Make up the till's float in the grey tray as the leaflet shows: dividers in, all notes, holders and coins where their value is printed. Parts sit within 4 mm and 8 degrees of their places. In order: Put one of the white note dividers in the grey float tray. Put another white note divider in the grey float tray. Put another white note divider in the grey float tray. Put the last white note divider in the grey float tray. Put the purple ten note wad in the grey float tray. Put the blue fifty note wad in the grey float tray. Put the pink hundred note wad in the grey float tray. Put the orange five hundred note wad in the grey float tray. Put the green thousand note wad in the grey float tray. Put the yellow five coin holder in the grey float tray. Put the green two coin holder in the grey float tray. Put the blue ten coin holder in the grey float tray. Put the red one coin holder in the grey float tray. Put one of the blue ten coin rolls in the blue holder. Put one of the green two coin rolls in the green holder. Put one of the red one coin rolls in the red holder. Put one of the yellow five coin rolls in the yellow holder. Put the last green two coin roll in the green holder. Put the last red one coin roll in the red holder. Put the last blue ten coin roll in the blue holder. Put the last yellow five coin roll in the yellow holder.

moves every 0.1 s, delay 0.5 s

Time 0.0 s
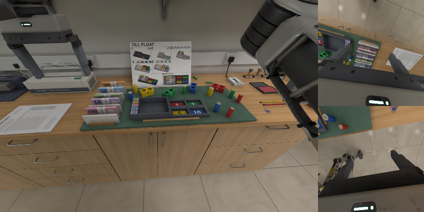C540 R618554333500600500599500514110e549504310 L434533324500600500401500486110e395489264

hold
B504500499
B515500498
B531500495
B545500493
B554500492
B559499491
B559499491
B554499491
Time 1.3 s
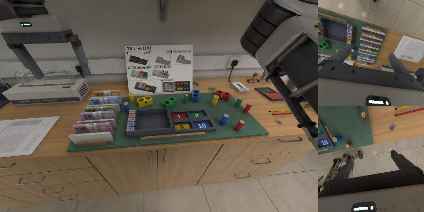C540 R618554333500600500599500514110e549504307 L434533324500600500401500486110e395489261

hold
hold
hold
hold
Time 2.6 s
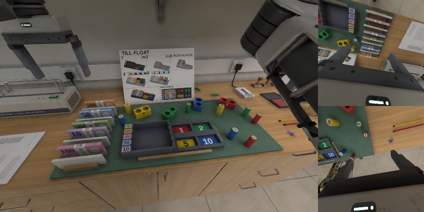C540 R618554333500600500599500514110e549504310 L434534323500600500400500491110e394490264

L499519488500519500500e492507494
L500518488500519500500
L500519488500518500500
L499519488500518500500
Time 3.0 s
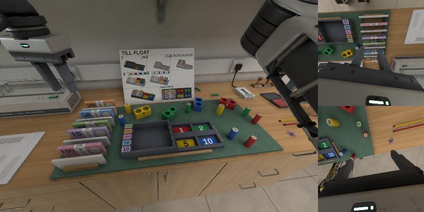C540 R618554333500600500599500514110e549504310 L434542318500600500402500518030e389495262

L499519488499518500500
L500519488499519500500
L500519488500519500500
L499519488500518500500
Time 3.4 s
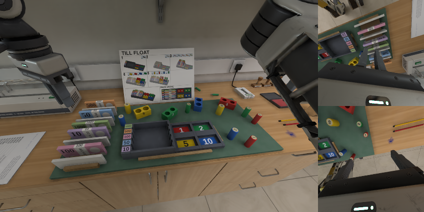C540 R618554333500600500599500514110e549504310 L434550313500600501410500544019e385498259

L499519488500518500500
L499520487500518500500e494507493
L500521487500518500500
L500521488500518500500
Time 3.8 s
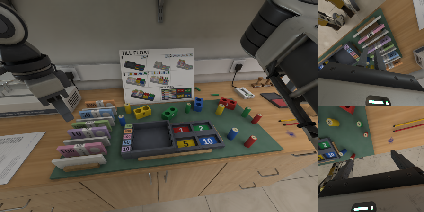C540 R618554333500600500599500514110e549504310 L433558308500600500426500567019e382503257

L499522488500519500500
L499523488500519500500
L499524488500518500500
L500526491500514500500
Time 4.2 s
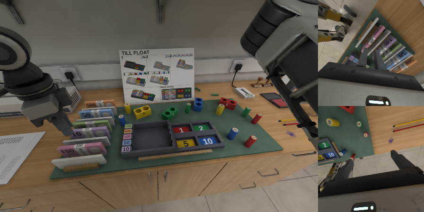C540 R618554333500600500599500514110e549504310 L433566302500600500447500585019e379508255

L500526494500509500500
L500517496500505500500
L500506499
hold
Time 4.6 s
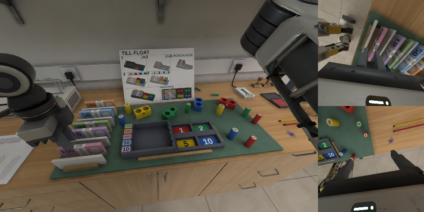C540 R618554333500600500599500514110e549504310 L433576297500600500472500596019e377512253

hold
L499507500
L499515500e501502503
L499518500
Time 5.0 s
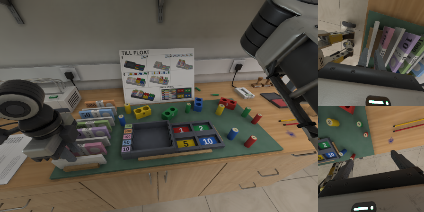C540 R618554333500600500599500514110e549504310 L433586294500600500488500599019e376517252

L500515500
L500509500
hold
hold
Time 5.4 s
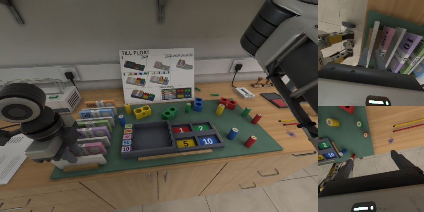C540 R618554333500600500599500514110e549504310 L433588294500600500488500599019e375517253

L500500500500500500481
hold
hold
hold
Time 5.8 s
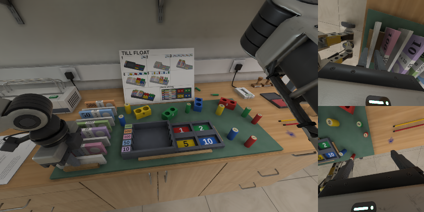C540 R618554333500600500599500514110e549504310 L432593294500600500488500599019e376519254

L500497500
L501483500
L502468500
L511462502
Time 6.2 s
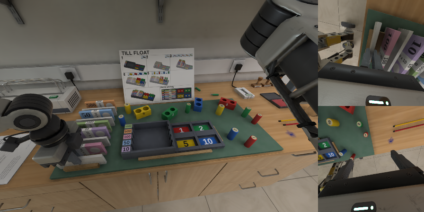C540 R618554333500600500599500514110e549504310 L432593294500600500488500599008e376519254

L522465506e512480516
L536472510e522475530
L546479512e531476539
L552486513e537480542
L554491513e541485541
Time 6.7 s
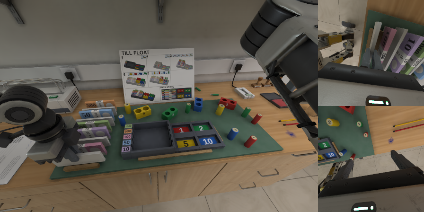C540 R618554333500600500599500514110e549504310 L433586294500600501488499599008e376517253

L554496513e544489538
L554499514e546492535
L554503514e549497532
L553506513e548500527
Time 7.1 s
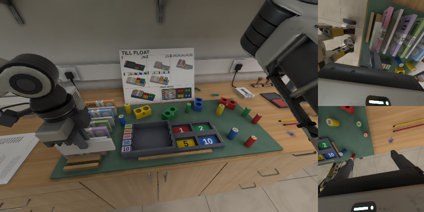C540 R618554333500600500599500514110e549504310 L447574298500600500488500599008e384507264

L546510512
L537512510
L522516506
L509518503
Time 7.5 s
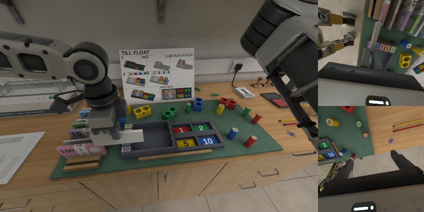C540 R618554333500600500599500514110e549504310 L470571304499600500488500599008e403502281

L502512501
hold
hold
L499500500
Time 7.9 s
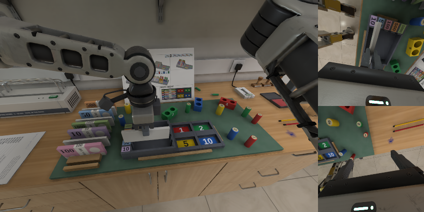C540 R618554333500600500599500514110e549504310 L490575309500600500488500599008e422503291

hold
hold
L500503500
L499506500
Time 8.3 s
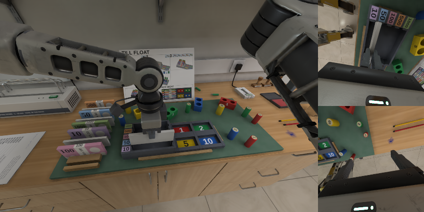C540 R618554333500600500599500514110e549504310 L492580309500600500488500599008e425506293

L499509500
L500513500
L500520500e504506503
L500525500
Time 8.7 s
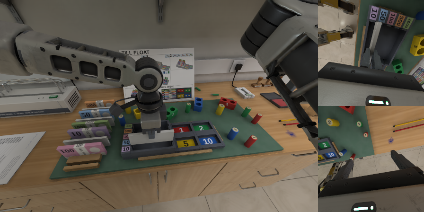C540 R618554333500600500599500514110e549504310 L492580310500600500488500599008e425506293

L500519500
L500510500500500500510
L500503500500500500507
L500501500
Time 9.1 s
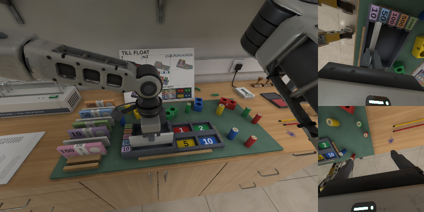C540 R618554333500600500599500514110e549504310 L492585310500600500488500599008e425508294

hold
hold
L500498500
L500494500
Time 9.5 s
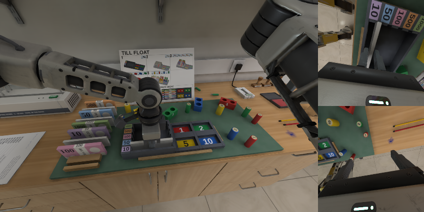C540 R618554333500600500599500514110e549504310 L492592310500600500488500599018e426511295

L498484500
L492475501
L477476501
L462483501500500500505e464490484
L451489502e457493479
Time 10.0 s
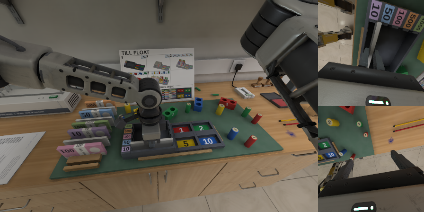C540 R618554333500600500599500514110e549504310 L492592310500600500488500599015e426511295

L446492502e454497475
L443495502e455501472
L443497502e456504469
L443499502e460507468
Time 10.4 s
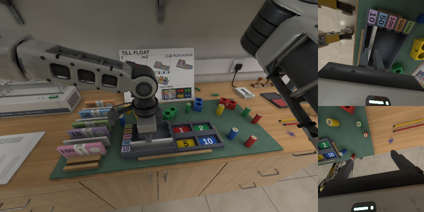C540 R618554333500600500599500514110e549504310 L487583310500600500488500599015e420507292

L444501502e464509467
L446504502e469510468
L451508502e476510472
L464514501e484511481
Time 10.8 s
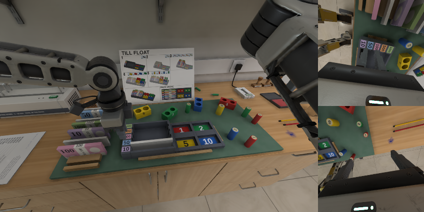C540 R618554333500600500599500514110e549504310 L465579311500600501488500599020e401506282

L479518501
L491513501
hold
L500500500
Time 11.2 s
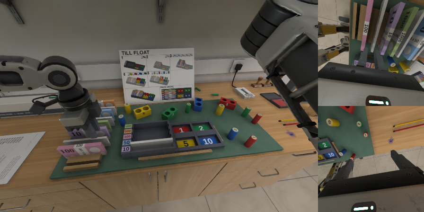C540 R618554333500600500599500514110e549504310 L441580311501600500488500599020e386510267

hold
L500501500
L500507500
L500514500
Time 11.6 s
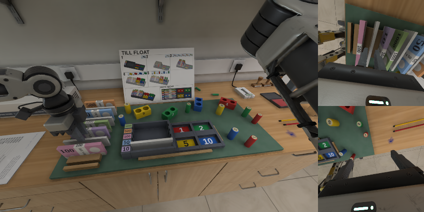C540 R618554333500600500599500514110e549504310 L431586312500600500488500599020e381513262

L500517500
L500515500
L500509500
hold
hold
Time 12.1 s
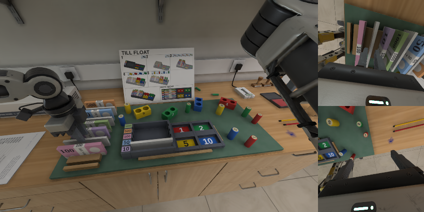C540 R618554333500600500599500514110e549504310 L430587312500600500488500599020e381514262

L500500500500500500480
hold
hold
hold
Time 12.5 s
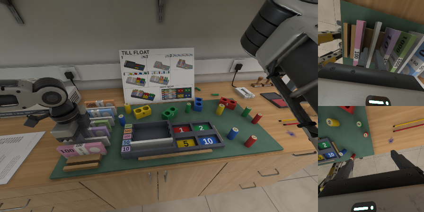C540 R618554333500600500599500514110e549504310 L430593312500600500488500599020e381516263

L500498500
L500485500
L502472500
L513470501e505486503
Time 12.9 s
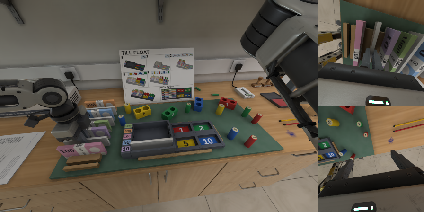C540 R618554333500600500599500514110e549504310 L430593312500600500488500599008e381516263

L527476502e514482514
L540481503
L548485503
L552488504
L554490504e536488530
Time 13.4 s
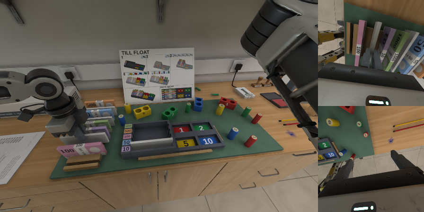C540 R618554333500600500599500514110e549504310 L431585312500600501488499599008e381515262

L555492504e540489529
L554494503e541492526
L554496503e543495524
L552498504e543498521
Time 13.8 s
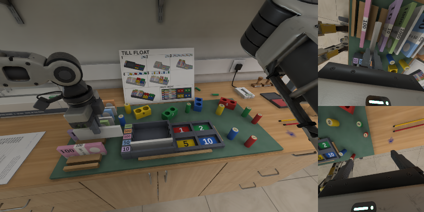C540 R618554333500600500599500514110e549504310 L449577313499600500488500599008e389508271

L546502503e539501517
L537507502e532504513
L522513502e520506509
L509516501
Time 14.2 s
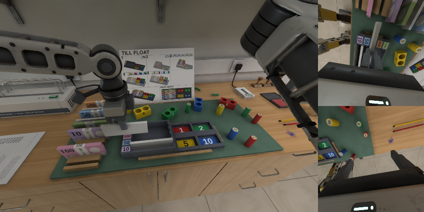C540 R618554333500600500599500514110e549504310 L472574315499600500488500599008e406503284

L502511500
L500504500
hold
hold
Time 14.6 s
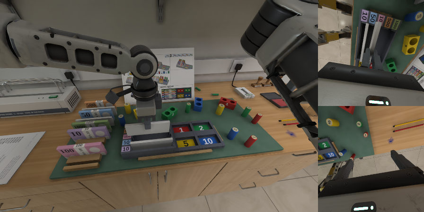C540 R618554333500600500599500514110e549504310 L490576316500600500488500599008e423504292

L499502500
L500505500
L500510500
L500513500
L500520500
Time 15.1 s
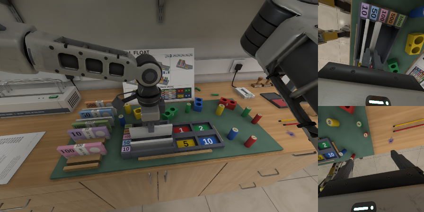C540 R618554333500600500599500514110e549504310 L491580316500600500488500599008e426506293

L500525500
L500520500
L500510500500500500510
L500503500500500500507
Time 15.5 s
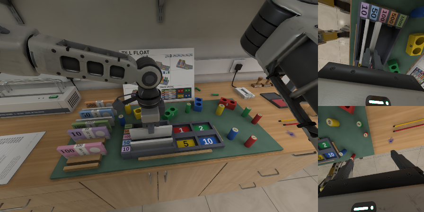C540 R618554333500600500599500514110e549504310 L491582316500600500488500599008e426507294

hold
hold
hold
L500498500
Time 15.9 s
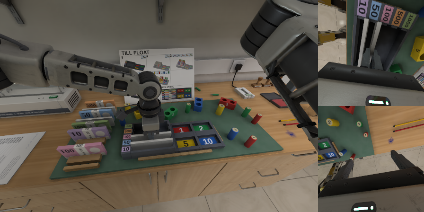C540 R618554333500600500599500514110e549504310 L491591316500600500488500599008e427512295

L500494500
L498484500e497489496
L494477502e493485494
L482477507e483488492
L468483511500500500505e474493490
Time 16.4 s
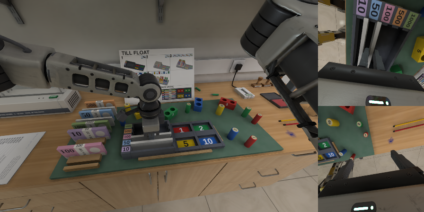C540 R618554333500600500599500514110e549504310 L491592316500600500488500599015e427513295

L458489514e467497487
L452492516e465500485
L450495517e466502484
L450496517e470503484
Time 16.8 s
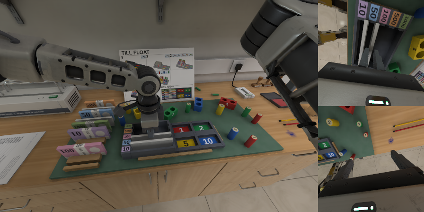C540 R618554333500600500599500514110e549504310 L490586316500600500488500599015e425509294

L450498517e472505484
L450499517e475505484
L450501518e479506486
L450502518e481507487
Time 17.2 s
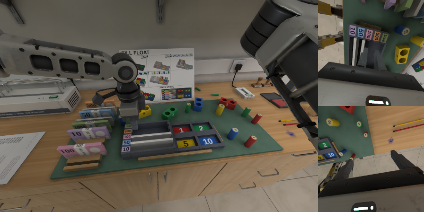C540 R618554333500600500599500514110e549504310 L474580322500600500488500599020e412507289

L453505516e484508489
L458508514e488509492
L469513510e493509496
L482517506
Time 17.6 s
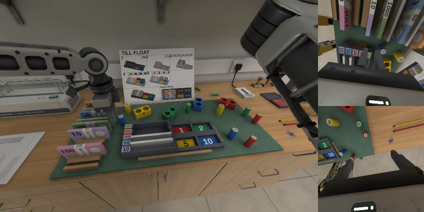C540 R618554333500600500599500514110e549504310 L452579329500600500488500599020e400509282

L492512503
hold
hold
hold
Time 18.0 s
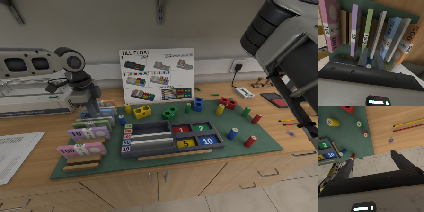C540 R618554333500600500599500514110e549504310 L432581336500600500488500599020e393512277

hold
L500508500
L500515500
L500518501
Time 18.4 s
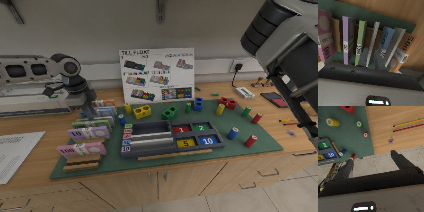C540 R618554333500600500599500514110e549504310 L427585338500600500488500599020e392515277

L500515501
L500509500
hold
hold
L500500500500500500480
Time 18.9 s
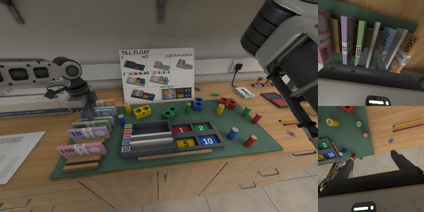C540 R618554333500600500599500514110e549504310 L427589338500600500488500599020e392516277

hold
hold
hold
L500497500
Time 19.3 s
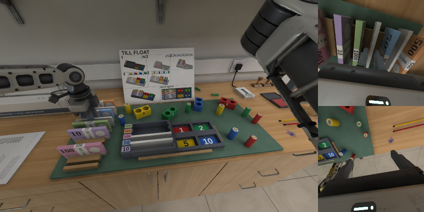C540 R618554333500600500599500514110e549504310 L427593338500600500488500599020e392518278

L500484500
L501470500e499485495
L506462498e501481496
L513463496e504481498
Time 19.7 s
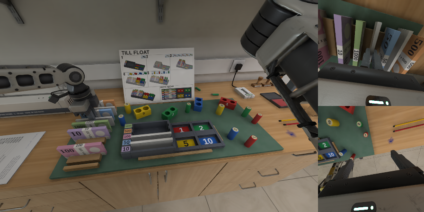C540 R618554333500600500599500514110e549504310 L427593338500600500488500599008e392518278

L526469494
L539476491
L547484489
L550490488e521489513
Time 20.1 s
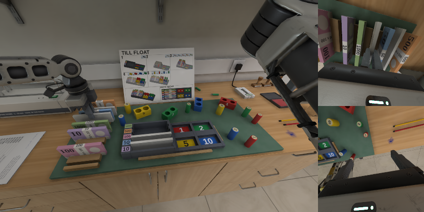C540 R618554333500600500599500514110e549504310 L427584338500600500488500599008e392515277

L551495487e523491514
L551497487e526492515
L551500487e528494515
L551503488e531495515
